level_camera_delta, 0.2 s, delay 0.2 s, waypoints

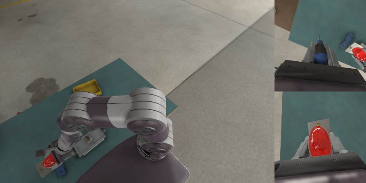R -407 718 101, -62 72 -32, -64 -22 74, 56. L -582 602 -75, -2 100 4, 52 -2 85, 30. Base. Camera 858, 0 82 58, 100 0 0

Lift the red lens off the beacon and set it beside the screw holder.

R468592481491500471490 L499500500500500500491 B500500500
